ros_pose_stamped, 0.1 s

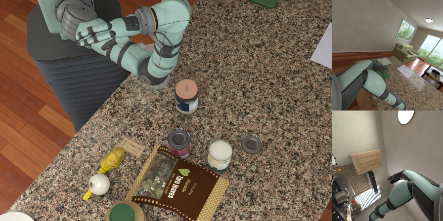R 145 -541 543, -90 -1 -43, -39 -40 83, 81, tips 13 -10 103, 18 89 104, 3 90 105. L 368 81 408, 31 -83 -46, -91 -40 10, 81, tips 13 10 103, 18 -89 104, 3 -89 105. Camera 268 -1093 1205, 2 47 -88, 99 -15 -6
right_pose: {position: {x: 0.1453, y: -0.5415, z: 0.5431}, orientation: {x: 0.710, y: -0.459, z: -0.444, w: 0.296}}
right_gripper: {position: 0.0806}
right_thumb: {thumb_x: 0.0126, thumb_y: -0.0103, thumb_z: 0.1033}
right_index: {index_x: 0.0178, index_y: 0.0890, index_z: 0.1043}
right_middle: {middle_x: 0.0034, middle_y: 0.0896, middle_z: 0.1053}
left_pose: {position: {x: 0.3675, y: 0.0812, z: 0.4076}, orientation: {x: 0.728, y: -0.447, z: 0.411, w: 0.319}}
left_gripper: {position: 0.0806}
left_thumb: {thumb_x: 0.0127, thumb_y: 0.0103, thumb_z: 0.1033}
left_index: {index_x: 0.0178, index_y: -0.0890, index_z: 0.1043}
left_middle: {middle_x: 0.0034, middle_y: -0.0894, middle_z: 0.1053}

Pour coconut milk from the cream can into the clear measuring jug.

right_pose: {position: {x: 0.2116, y: -0.5299, z: 0.5541}, orientation: {x: 0.473, y: -0.504, z: -0.660, w: 0.295}}
left_pose: {position: {x: 0.3673, y: 0.0810, z: 0.4075}, orientation: {x: 0.728, y: -0.447, z: 0.411, w: 0.319}}
